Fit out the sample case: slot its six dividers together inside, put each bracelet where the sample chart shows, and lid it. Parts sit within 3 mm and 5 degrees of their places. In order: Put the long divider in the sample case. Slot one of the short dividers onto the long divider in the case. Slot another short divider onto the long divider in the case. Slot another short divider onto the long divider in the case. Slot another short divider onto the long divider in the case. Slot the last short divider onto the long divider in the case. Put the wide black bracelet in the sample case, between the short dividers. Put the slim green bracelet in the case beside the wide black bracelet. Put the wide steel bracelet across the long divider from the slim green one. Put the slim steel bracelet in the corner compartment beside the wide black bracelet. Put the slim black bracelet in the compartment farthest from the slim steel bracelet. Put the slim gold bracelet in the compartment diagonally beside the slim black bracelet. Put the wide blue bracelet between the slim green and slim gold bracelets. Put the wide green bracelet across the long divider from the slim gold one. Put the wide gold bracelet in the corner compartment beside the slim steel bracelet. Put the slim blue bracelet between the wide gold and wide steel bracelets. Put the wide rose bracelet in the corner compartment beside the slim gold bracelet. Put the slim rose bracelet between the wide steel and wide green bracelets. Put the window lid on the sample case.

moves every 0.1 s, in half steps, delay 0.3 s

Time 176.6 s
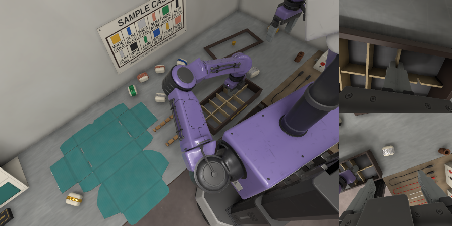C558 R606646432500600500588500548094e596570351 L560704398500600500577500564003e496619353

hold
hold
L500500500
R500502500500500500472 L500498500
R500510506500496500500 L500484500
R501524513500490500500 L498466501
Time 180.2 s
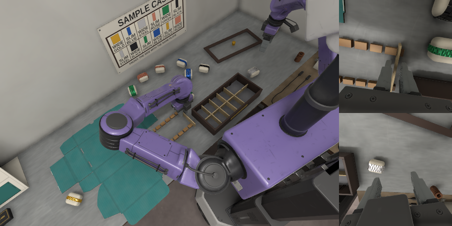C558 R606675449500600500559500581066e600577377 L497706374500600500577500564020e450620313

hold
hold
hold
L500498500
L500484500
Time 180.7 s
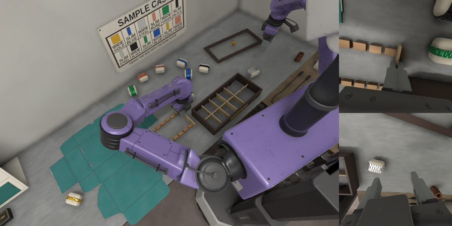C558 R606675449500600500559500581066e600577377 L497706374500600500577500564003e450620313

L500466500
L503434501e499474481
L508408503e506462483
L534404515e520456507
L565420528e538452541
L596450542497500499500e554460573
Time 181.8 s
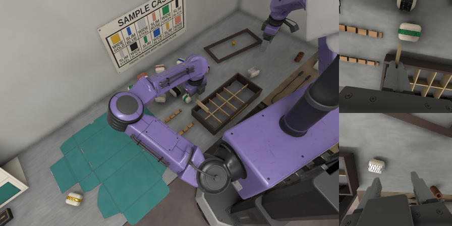C558 R606675449500600500559500581066e600577377 L514685382500600499577501564003e458608321

L617500551499500496500e590508572
L617500551e595514566
L617502553e599518560
L617504551501500497500
L614510550500500496500
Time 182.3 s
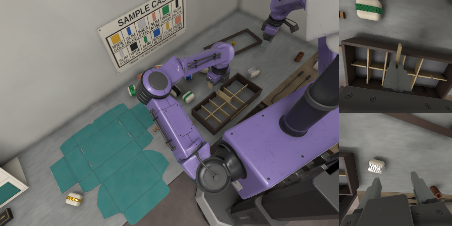C558 R606675449500600500559500581066e600577377 L543685395502600496577501564003e482608343

L604516547
L578524536
L547526522501500497500
L519520510
hold
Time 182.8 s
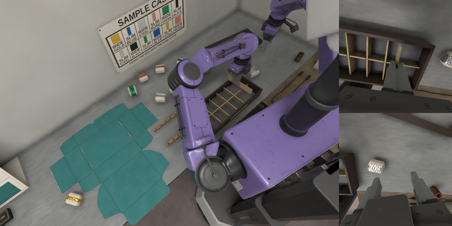C558 R606675449500600500559500581066e600577377 L568687405503600495577501564003e505614353

hold
hold
hold
L500506500
L498514501
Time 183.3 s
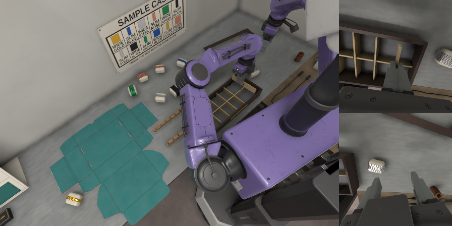C558 R606675449500600500559500581066e600577377 L570690407504600495577500564003e507616354

L499520503
L497522503501500502500
L499522503504500505500
L500522500507500506500e503506501
L499526498509500505500e503506503
L499528498506500504500e501512504
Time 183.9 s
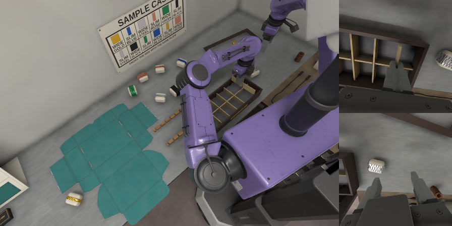C558 R606675449500600500559500581066e600577377 L570693407504600495577500564003e508618355

L499534498
L500534500
L500534500
L500528500
L500520500
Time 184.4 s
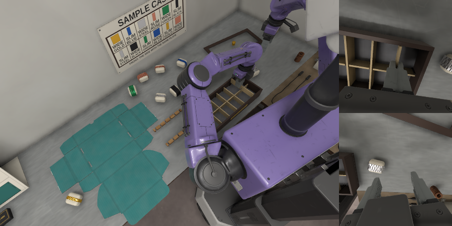C558 R606675449500600500559500581066e600577377 L570699407500600500577500564003e509619355

hold
hold
L500500500500500500512
hold
hold
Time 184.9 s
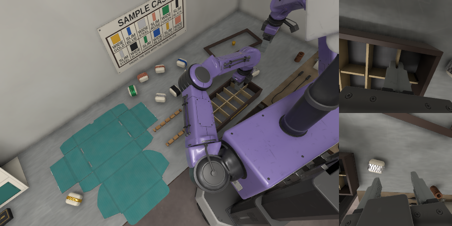C558 R606675449500600500559500581066e600577377 L570704407500600500577500564003e509622356

hold
L499496498
L500484500
L498466501
L494444500
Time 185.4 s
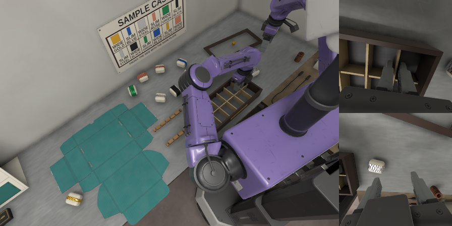C558 R606675449500600500559500581066e600577377 L570704407500600500577500564015e510622356

L485432500
L455438500
L425456501500500500540e435476482
L394478503500498500540
L379490502498498501540
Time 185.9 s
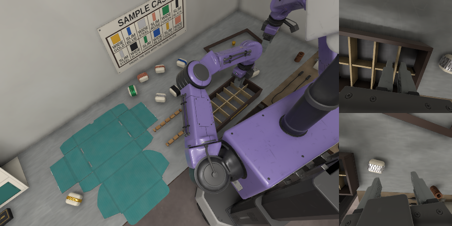C558 R606675449500600500559500581066e600577377 L568694407500600500577500564015e508617354

L370498503498498501512
L370500503
L370500503e414506463
L368500504e418512461
L368500504
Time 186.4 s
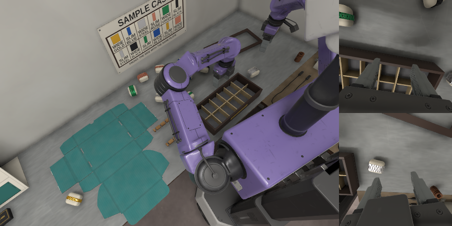C558 R606675449500600500559500581066e600577377 L544690408500600500577500564066e491613349

L370502503
L370502503
L372504503500498500500
L375512504e449524462
L385524502e456532470
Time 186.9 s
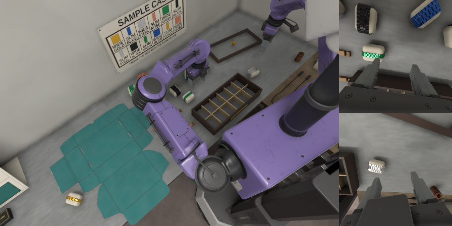C558 R606675449500600500559500581066e600577377 L511690408500600500577500564066e470615338

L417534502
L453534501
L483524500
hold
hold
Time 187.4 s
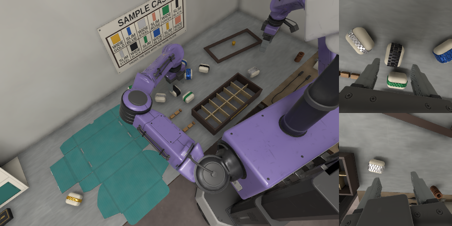C558 R606675449500600500559500581066e600577377 L489695409501600500576500565066e462620332

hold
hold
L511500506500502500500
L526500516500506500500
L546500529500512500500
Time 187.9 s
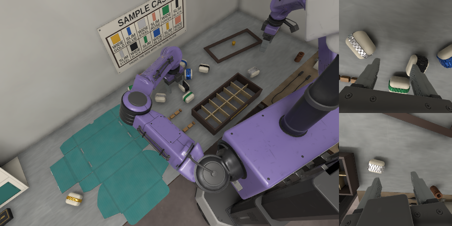C558 R606675449500600500559500581066e600577377 L488697409500600500576500565066e461621332

L558500538500516500500
L554500535500516500500
L543498526500512500500
L523498515
hold
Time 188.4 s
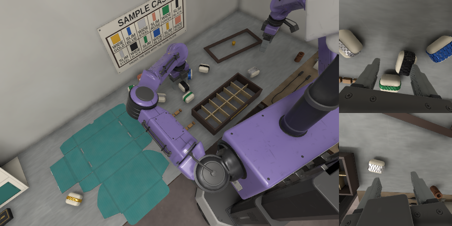C558 R606675449500600500559500581066e600577377 L496697414500600500581500559066e466621337

hold
hold
hold
L500512500
L500522500e496518500
L499532498
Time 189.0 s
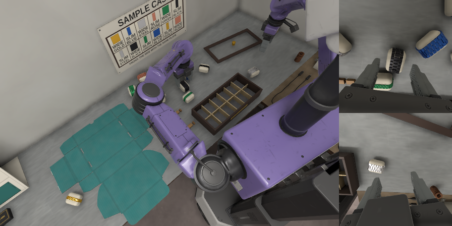C558 R606675449500600500559500581066e600577377 L500697417500600500583500556066e471622341

L500528500502502499500
L500520500
L502510499
hold
L499500498501500502464
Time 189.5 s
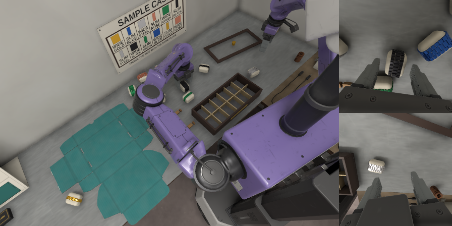C558 R606675449500600500559500581066e600577377 L500701417500600500583500556066e470625341

hold
hold
hold
L500496500
L500484500
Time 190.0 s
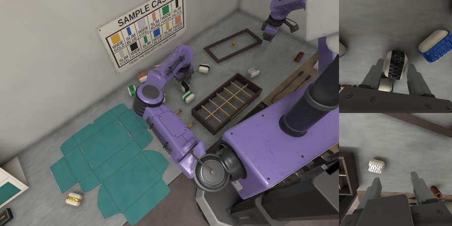C558 R606675449500600500559500581066e600577377 L500703417500600501583500555043e470626341

L500466500
L502434499
L506410493
L522404474500498500500
L542418449e488448470
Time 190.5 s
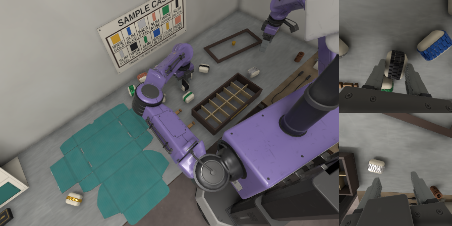C558 R606675449500600500559500581066e600577377 L500697417500600501583500555043e470623341

L563446424497496499500
L573470411497496499500
L578488403497494499500
L580496402497494499500e494466474
L582500401497494499500e498470479
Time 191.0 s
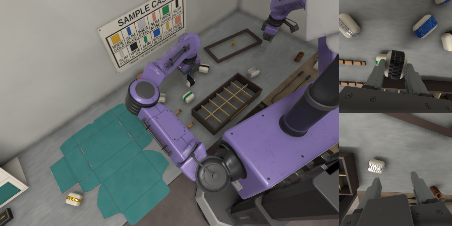C558 R606675449500600500559500581066e600577377 L510681405500600501582500557043e468611334

L580500402498494501500e505470485
L580502402500494500500
L580502402500494500500
L579508405499494498500
L571514412497494499500e527476504
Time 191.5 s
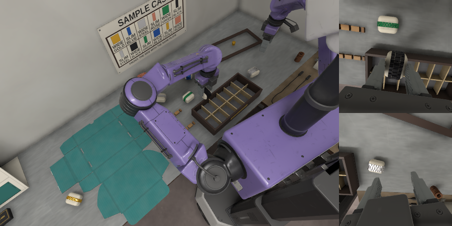C558 R606675449500600500559500581066e600577377 L528681384499600501579500561043e468603329

L554522434e521490511
L533524459
L516518481
hold
hold
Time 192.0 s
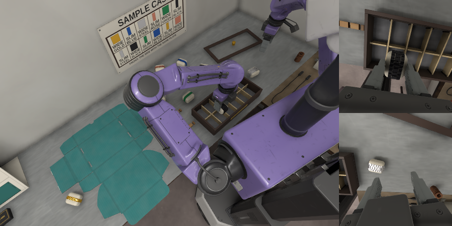C558 R606675449500600500559500581066e600577377 L542684367499600500577500564043e473598330

hold
L500510500
L500524500
L499540498
L499548498
L500552500
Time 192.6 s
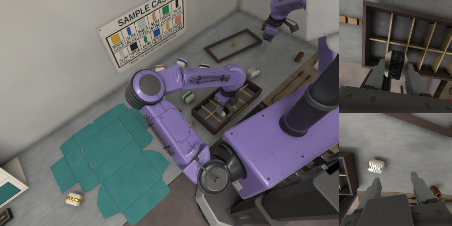C558 R606675449500600500559500581066e600577377 L543686366500600500577500563043e474598331

L500548500
L500538500e502522516
L500526500
hold
hold
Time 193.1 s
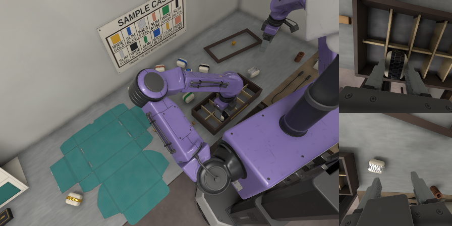C558 R606675449500600500559500581066e600577377 L543696366500600500577500564043e475602335

L500500500
hold
hold
L500500500500498500510
L500500500500498500504
R499500498500498500500 L500492500
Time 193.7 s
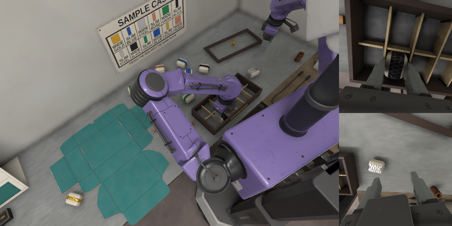C558 R606675449500600500559500581066e600577377 L543700366500600500577500563043e475605337

R498504494500492500500 L500476500
R494508490500484500500 L493460505
R491514482501474502500e500496494 L479452517500498500500
R488518479501464502500e502496493 L468458528500488500519
R484522476500460500500e504496494 L463472532500474500500
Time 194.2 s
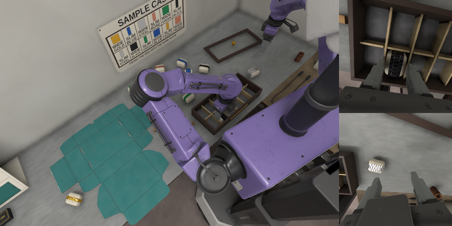C558 R606675448500600500556500583066e600577377 L543697366500600500577500564047e475604336

R484524476500458500500e509496494 L465486531500462500500
R484524476500458500500e509494496 L467492530500458500500
R486524475500456500500 L467496530500456500500
R485524474500458500500 L465498531500456500500
R486526475500458500500 L464500529500454500500e497496493
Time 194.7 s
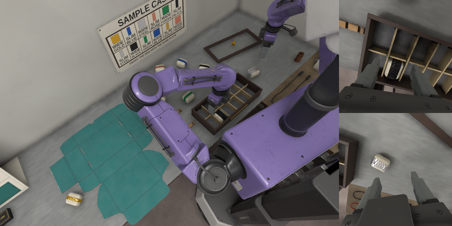C558 R603680444500600500531500595066e601576376 L536690372500600500565500576066e472600331

R485526478500458500500 L465498531500456500500e497496493
R488528479500458500500 L465500531500456500500e498496494
R488528479500458500500 L465500531501456502500e501494497
R488530479500458500500 L466500528501454502500
R488530481500458500500 L467500530500456500500
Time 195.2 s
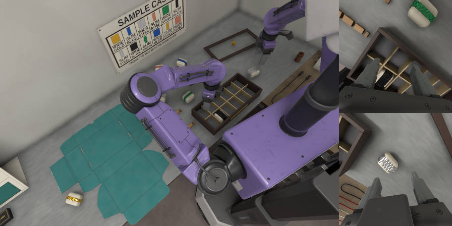C558 R599686438500600500497500600066e603575376 L528690379500600500535500594066e471599329

R490532485500458500500 L465500531500456500500
R493532488500460500500 L465500531500456500500
R494528491500466500500 L465500531500456500500
R498522494500474500500 L467502530500456500500
R499512496500484500500 L467504530500456500500
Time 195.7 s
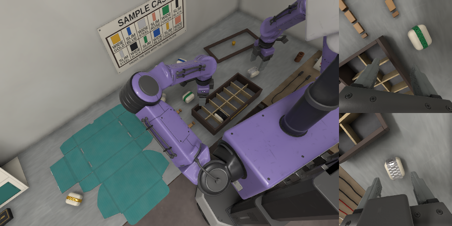C558 R597693434500600500465500594066e606575378 L520690386500600500500500600066e471598328

R499506498 L466506528501454502500e504502505
L466508528501454502500
L466512528500456500500
L470516527500456500500
L473522524500458500500
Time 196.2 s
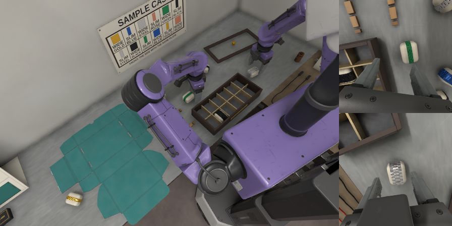C558 R596697433500600500450500587066e608577381 L511691393500600500462500592066e473597329

L481524516501464502500
L488522509502472499500
L495514504502484499500
L498508501502492499500
L500502500
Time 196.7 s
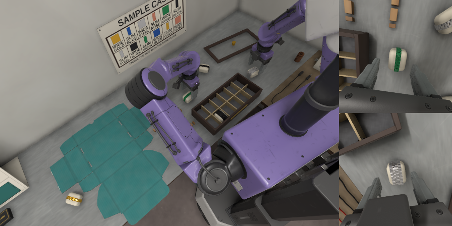C558 R596697433500600500451500587066e608577381 L506695398500600499437500578066e475598332

hold
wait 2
L501510502
L501522502
L499532503
L499530503
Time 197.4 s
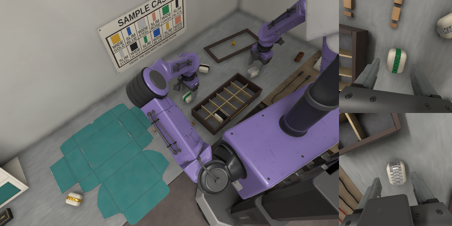C558 R596697433500600500451500587066e608577381 L506697398500600500433500574066e475598332

L498520501
hold
hold
L500500500498502501464
L500500500
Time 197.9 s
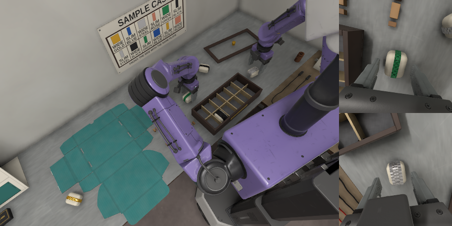C558 R596697433500600500451500587066e608577381 L506702399500600500433500574066e476601335

L500500500500500500500
hold
L500498500
L500484500
L502462499e495488487
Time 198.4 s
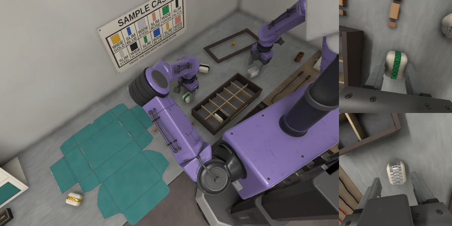C558 R596697433500600500451500587066e608577381 L505702398500600500434500575043e476601335

L504426499e496472474
L509400494500502500500e500460466
L526404485500510500500e507458467
L543428477498520501500
L552460473498532501500
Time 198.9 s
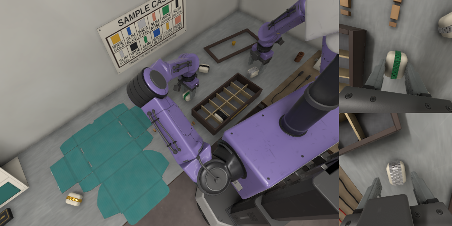C558 R596697433500600500451500587066e608577381 L506697398500600500433500575043e475599332

L551478476498542501500
L547490477500546500500
L545494478500546500500
L546498475499546498500
L546498475499546498500e496510506
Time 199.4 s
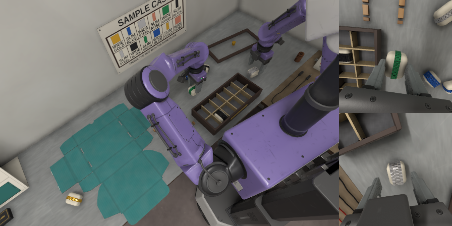C558 R596697433500600500451500587066e608577381 L514682394499600500448500585043e477592327

L546500475499546498500e497510508
L545498478500546500500e499510509
L544500476500546500500
L547500477500546500500
L547500477500546500500
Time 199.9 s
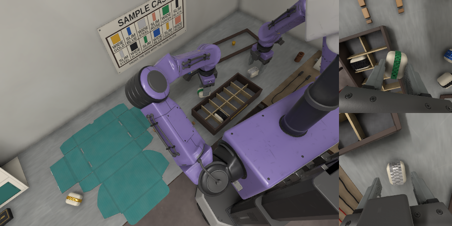C558 R596697433500600500451500587066e608577381 L525681389500600500481500598043e477593328

L547500477500546500500
L544500476500546500500
L544500476500546500500
L544500476499546498500e505514517
L546502475499546498500e505516519
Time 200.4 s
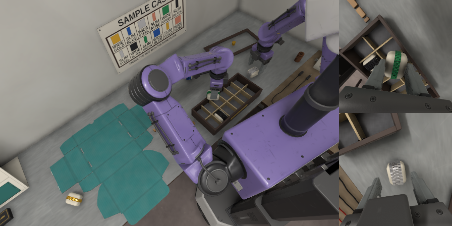C558 R596697433500600500451500587066e608577381 L535681384500600500518500598043e478594331

L546506475499546498500e508518520
L545508478500546500500e514516520
L543512479500546500500e515518522
L540514480500544500500e513518523
L528518485502534499500
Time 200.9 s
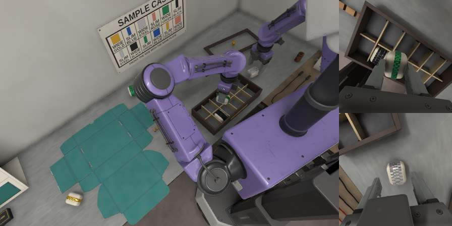C558 R596697433500600500451500587066e608577381 L546682378500600500555500583043e481597336

L514516492502524499500
R500500500 L505512496
hold
hold
L500498500500500500500
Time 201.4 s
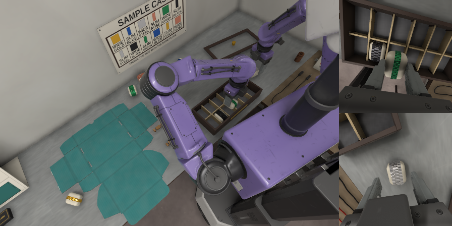C558 R596697433500600500451500587066e608577381 L553685375500600500576500565043e483601339

hold
L500502500
L500516500
L500532500498500501500
L500550500
L498558501
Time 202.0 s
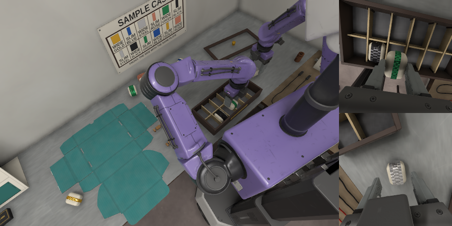C558 R596697433500600500451500587066e608577381 L553686375500600501577500564043e483601340

L500554500e503530518
L499538498
L499520498
hold
hold
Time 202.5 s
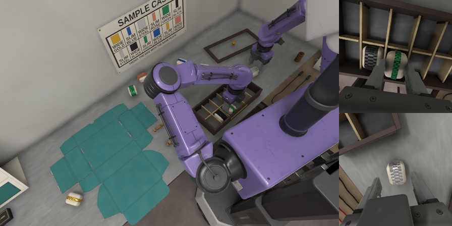C558 R596697433500600500451500587066e608577381 L553697375500600499577501564043e484605343

hold
R498512501
R499522503
R499530503
R499530503
R498520501
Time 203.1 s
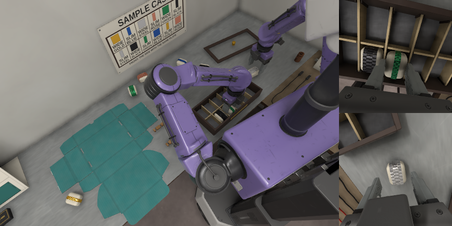C558 R596698433500600500451500587066e607578382 L553698374500600500577500564043e484607344

hold
L500500500
R500500500500500500464 L500500500500502500510
L500500500500502500504
hold
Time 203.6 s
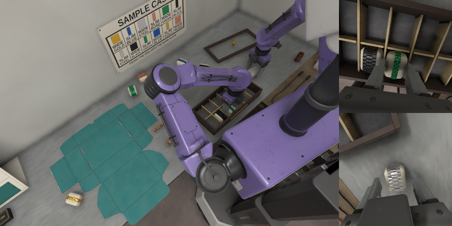C558 R596702434500600500451500587066e607580385 L553698375500600500577500564043e484607344

hold
R500498500 L500498500
R500484500 L500484500
R500464500e501482474 L496470501500498500500
R497428499e504468451 L475458508500496500500
